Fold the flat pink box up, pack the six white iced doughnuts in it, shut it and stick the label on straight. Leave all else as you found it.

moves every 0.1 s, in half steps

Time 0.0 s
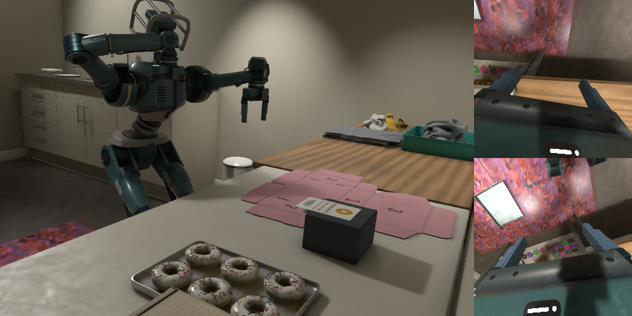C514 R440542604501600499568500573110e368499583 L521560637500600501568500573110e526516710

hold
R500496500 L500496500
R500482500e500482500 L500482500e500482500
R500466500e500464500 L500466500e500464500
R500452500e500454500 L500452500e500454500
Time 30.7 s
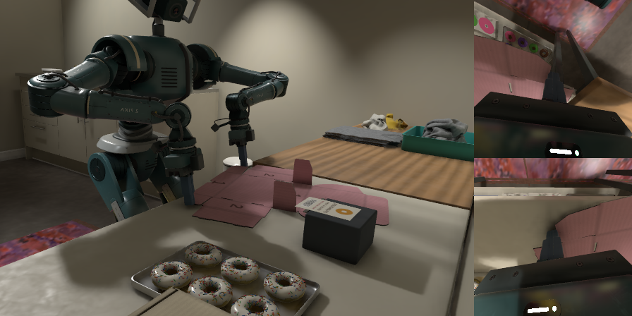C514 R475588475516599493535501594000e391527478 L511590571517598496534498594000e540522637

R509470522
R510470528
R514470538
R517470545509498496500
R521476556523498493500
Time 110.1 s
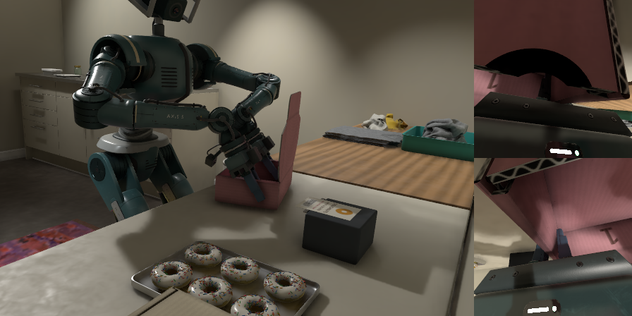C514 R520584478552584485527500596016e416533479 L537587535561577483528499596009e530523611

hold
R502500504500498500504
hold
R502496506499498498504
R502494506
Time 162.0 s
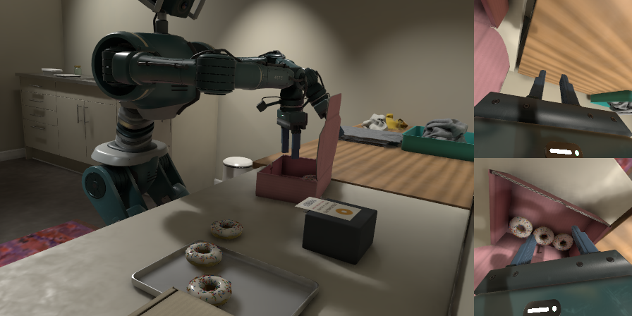C514 R541566522507600499481503598071e488509470 L590558570558580484528499596028e538503650

R453498366495540493500e419492406
R453498366497540493500
R453498366497542493500
R453500366495544493500
R453504366496544495500
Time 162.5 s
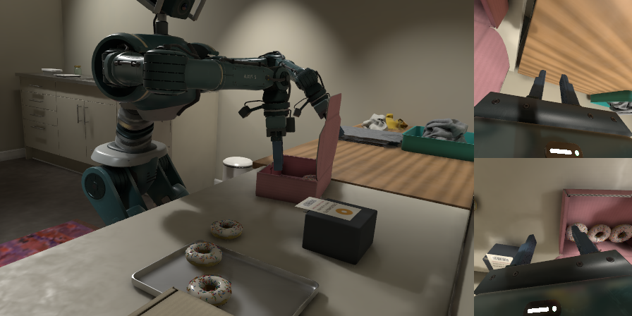C514 R530566490512599492516506599071e464508447 L590558570558580484528499596028e537503650

R454504363495544493503e402498452
R454504363495546493500e403500460
R454506365494546492500e410502471
R453510366495544493500e413504478
R453510366495544493500e420504484
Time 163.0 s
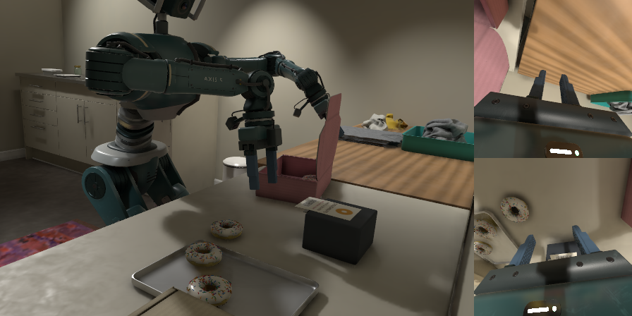C514 R517567450513597482557507582074e440509437 L590558570558580484528499596028e538503650

R454510363494546492500e429502491
R454512365494544492500
R454512363495542493500
R454514365495542493500
R454514365494542492500
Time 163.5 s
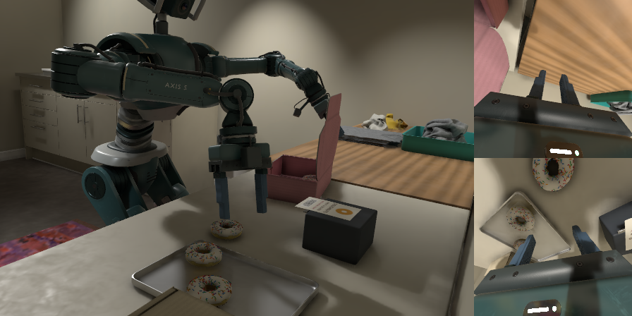C514 R505571414511596473585505553074e425510435 L590558570558580484528499596028e537503650

R454514365494540492500
R456514364497538493500
R459514370497536493500e510498498
R465510391496530495500e518502501
R474506418496522495500e519502499
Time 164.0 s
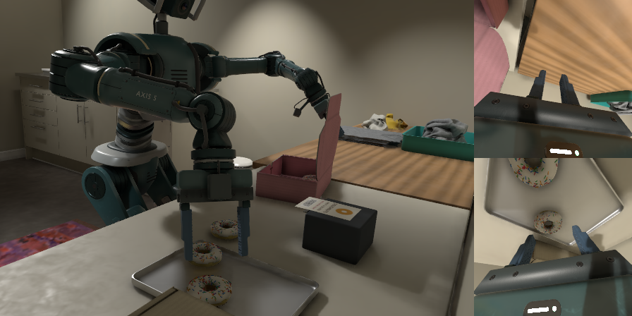C514 R495574384508594468597501525074e424512435 L590558570558580484528499596028e537503650

R488506455e513504501
R498500486497504499500
hold
hold
R500514500509520501500
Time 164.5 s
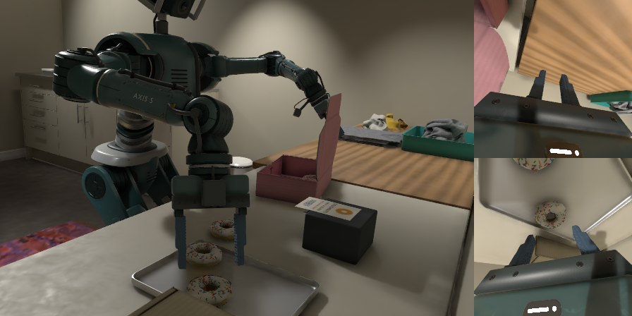C514 R493575378506594467598500519074e426512435 L590558570558580484527499596028e538503650

R498528501518540501500
R499538503520548500500
R496540502515542500500
R498540501509526501500
R500540500504510500496
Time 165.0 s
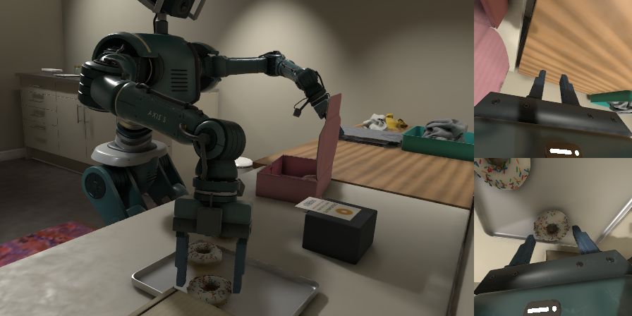C514 R492584378497598479599500486074e437516437 L590558570558580484527499596028e538503650

R500528500
R500514500500500500485
R499504498
hold
R499500498
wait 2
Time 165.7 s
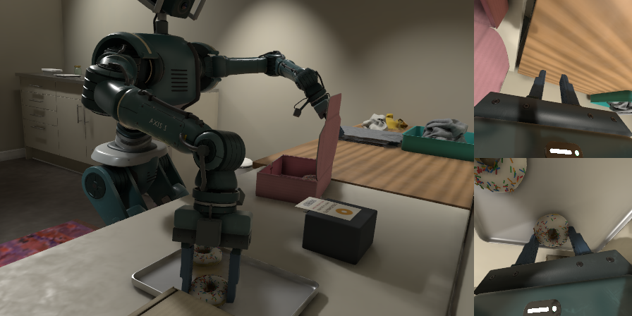C514 R492588378497598480599500485057e438518437 L590558570558580484527499596028e538503650

hold
R500474500
R502450506500498500500
R509436531500494500500
R516438565500490500500
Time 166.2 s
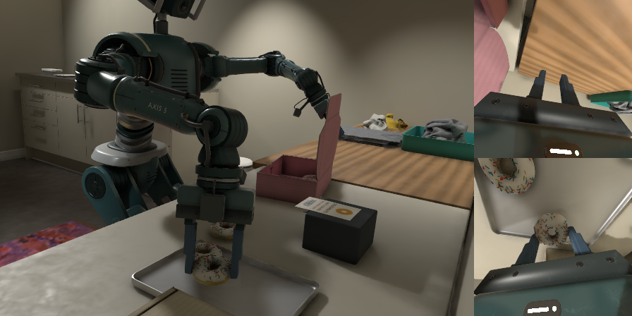C514 R494578382497598479599500488057e435515436 L590558570558580484527499596028e538503650

R525448596500488500500e456472493
R533462614503484501500e468478496
R539472625503482501500e484486498
R542476626503482501500
R543478627503484501500
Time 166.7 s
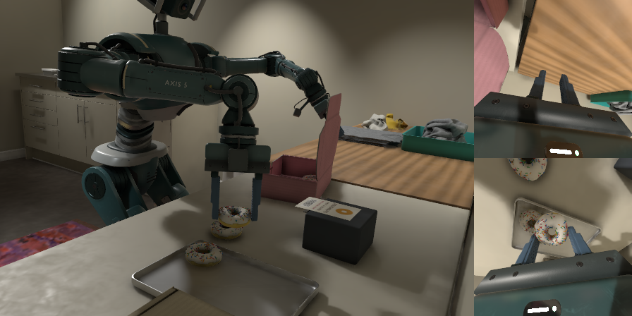C514 R503568412500598479600500503057e428510435 L590558570558580484527499596028e537503650

R544480627503484501500
R546482626503484501500
R548484625503484501500e548492506
R548488625503484501500e560488509
R545490624503484501500e564488512
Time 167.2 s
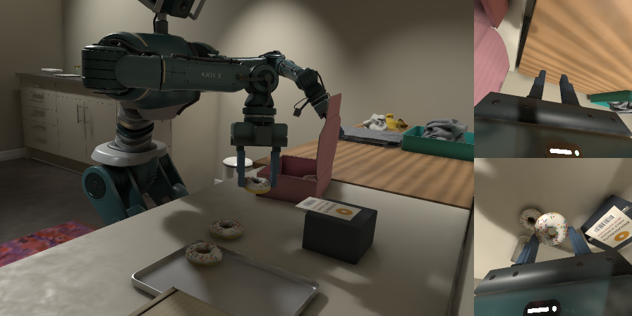C514 R514564446503598481599501517057e438508437 L590558570558580484527499596028e538503650

R545492624502484499500
R547494623502484499500
R547496623503486501500
R547498623501486502500
R547502623500484500500e588494545
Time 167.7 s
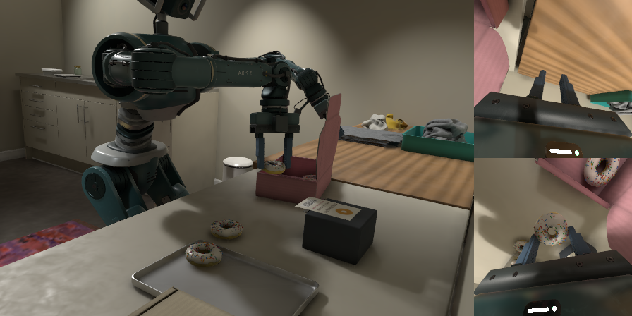C514 R526563479505598482595501530057e459508444 L590558570558580484527499596028e537503650

R545506624502484499500
R545508624502484499500
R545510624502484499500
R542514621500484500500e580506577
R538514616500486500500e569502577
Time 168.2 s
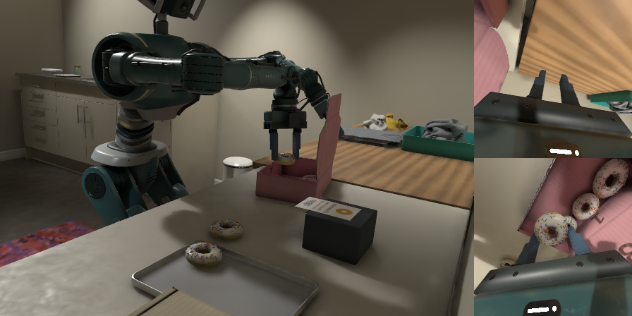C514 R536565508507598484590501543057e482509461 L590558570558580484527499596028e538503650

R532514597502488499500
R524510572502490499500
R513506540
hold
hold
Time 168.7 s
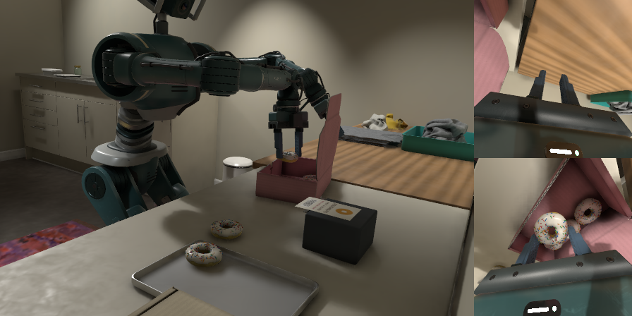C514 R541567525508598485587500549057e490510473 L590558570558580484528499596028e537503650

hold
hold
R499526498
R497554499
R495566498
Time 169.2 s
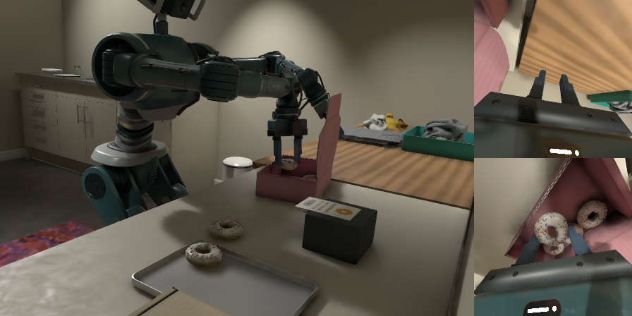C514 R541575524508599485587500549057e490513473 L590558570558580484527499596028e537503650

R496562500
R497550499
R500540500e502514506
R500534500
R500530500500500500511
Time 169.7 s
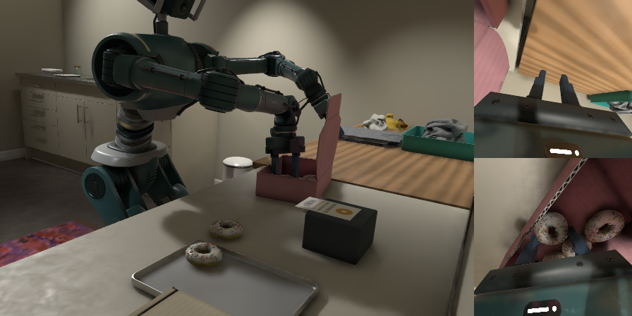C514 R540587524508598485587500549057e490519474 L590558570558580484527499596028e537503650

R498520501
hold
R500500500
hold
hold
R500476500
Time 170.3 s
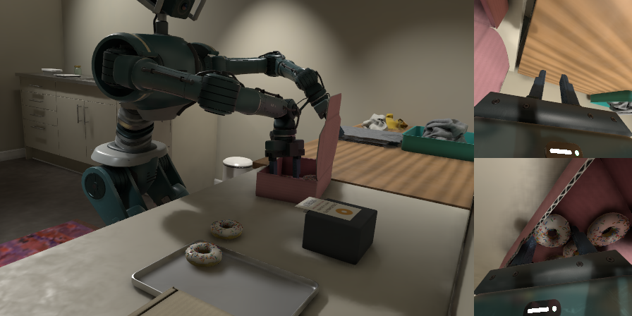C514 R540588524508598485587501549068e490520474 L590558570558580484527499596028e537503650

R500452500
R500424500
R495410493
R477418460502502499500e473452455
R454442422503504501503
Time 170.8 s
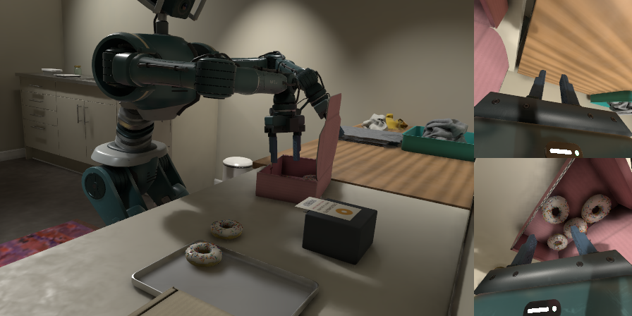C514 R537568519509599485588499548070e488511469 L591558570558580484528499596028e537503650

R438470394503504503500
R432492383506504504500
R431504377506506504500
R431510377505506502500e388504423
R435516375505504502500e384500436
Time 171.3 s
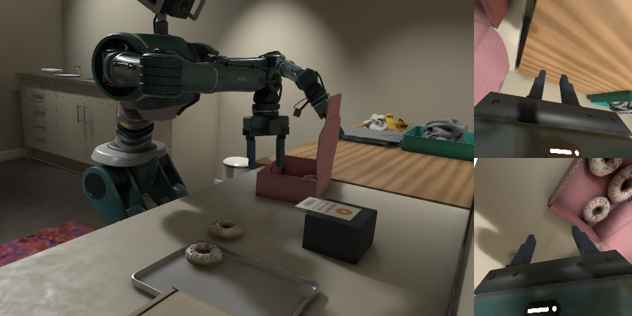C514 R520567487506599490590499544071e462510446 L590558570558580484528499596028e537503650

R437518377506504504504
R439522376506506504500
R441524375505506502500
R441526375503508503500
R444524381506508504500
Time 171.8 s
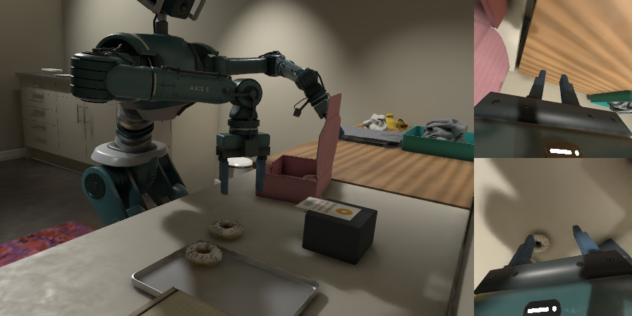C514 R505573454503600494592500539075e433512436 L590558570558580484528499596028e537503650

R452518401
R465512426503504501500
R481504460
R494502485
hold
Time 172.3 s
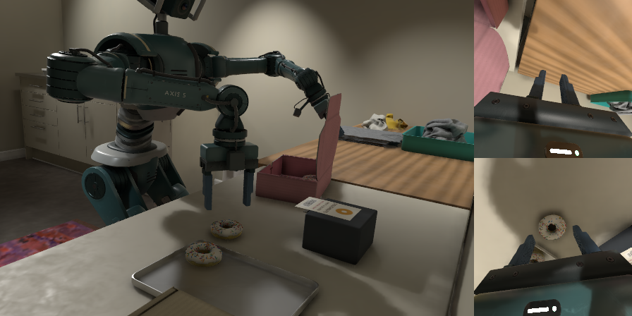C514 R498575440502600497593500537075e422513435 L590558570558580484527499596028e537503650

hold
hold
hold
R498518496e502496499
R496538491
R496546491
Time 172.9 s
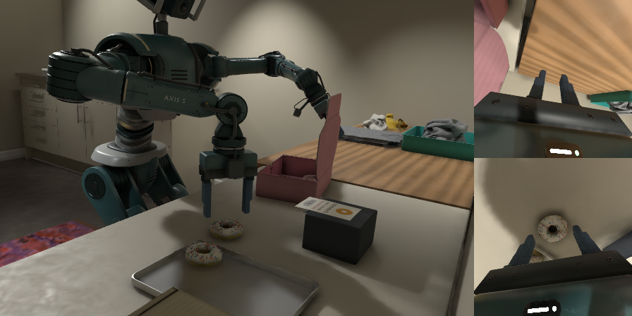C514 R498581439502600496593500537075e423513435 L590558570558580484527499596028e537503650

R498542494
R499538498
R499532498500500500495
R500522500
R502512499500500500486
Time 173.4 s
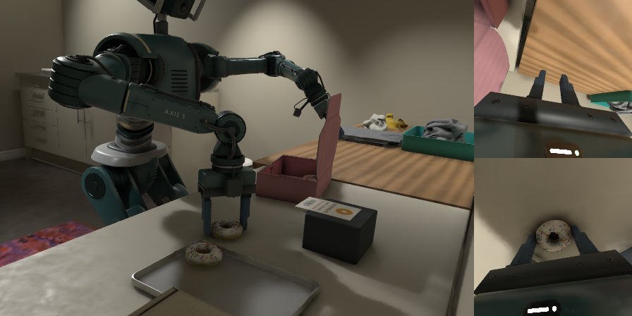C514 R498588439501600497593500537070e424515436 L590558570558580484528499596028e537503650

R501504497
hold
R499500498
hold
hold
R500476500
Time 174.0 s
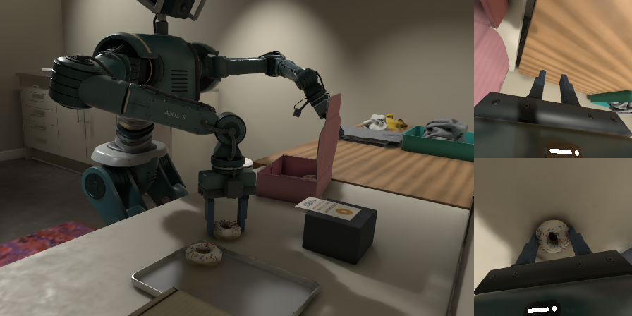C514 R498589438501600496593500537057e424515436 L590558570558580484527499596028e537503650

R502452504
R515440526
R531442554
R547452582
R557462600e576486505
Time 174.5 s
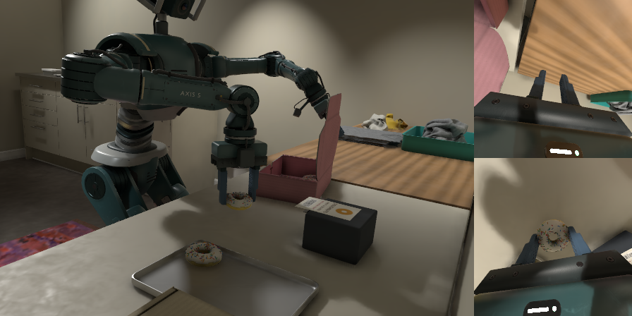C514 R505575451502600496593500537057e429513436 L590558570558580484527499596028e537503650

R561468609
R561466609
R557466611
R557464611
R559470610
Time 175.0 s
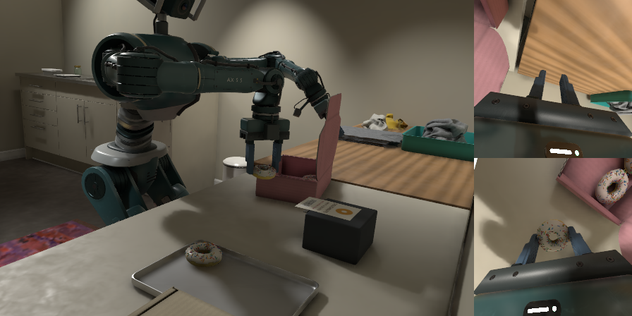C514 R519567478502600496593500537057e453510441 L590558570558580484527499596028e537503650

R559478610e596486549
R557492611e596490558
R553506606e589500562
R543518586500500500500e568510554
R530524561e548510543
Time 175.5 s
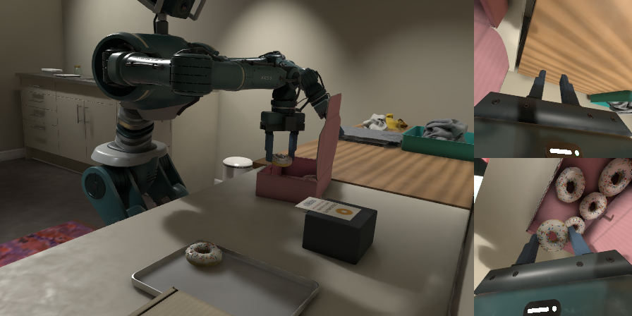C514 R533566507501600496593500537057e476509456 L590558570558580484527499596028e537503650

R515518531
hold
R500500500
R500500500
R500504500
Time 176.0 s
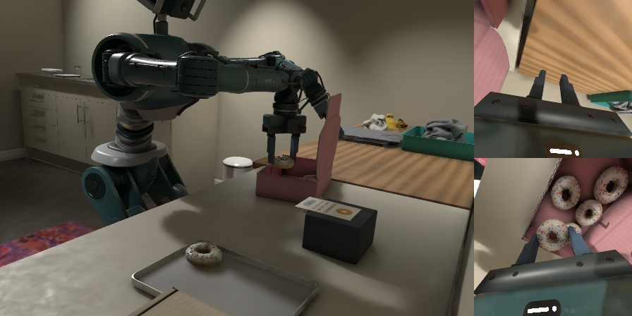C514 R534568510502600497593500537057e479510459 L590558570558580484528499596028e537503650

R498526496
R496552495
R496564495500498500500
R497562497
R498552496
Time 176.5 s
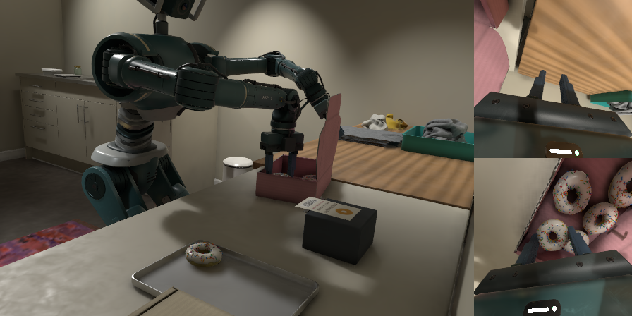C514 R534581509501600497593500538057e479516459 L590558570558580484527499596028e537503650

R499540498
R499534498
R500530500500500500511
R498520501
hold
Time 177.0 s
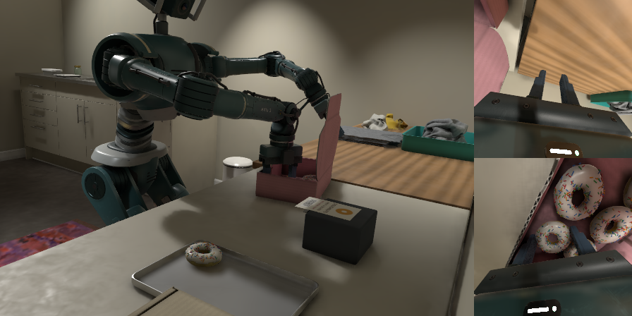C514 R533589509501600497593500538068e478521459 L590558570558580484527499596028e537503650

hold
hold
hold
R500478500
R500456500e500472496
R500432500e500458494
